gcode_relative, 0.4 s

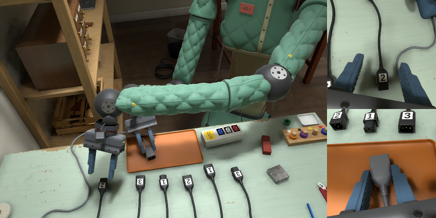R 851 -185 26, 55 59 -59, 73 -68 1, 30. L 1047 -224 129, 60 8 -80, 20 -98 6, 54. Camera 1317 168 799, -61 -36 -70, -46 89 -6

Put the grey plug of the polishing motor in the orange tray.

T1 G91 G1 X-0.3 Y-0.4 Z-0.3 A0.0 B0.0 C0.0 S0.0
T2 G91 G1 X7.1 Y6.7 Z12.5 A3.3 B-3.8 C-2.9 S53.8
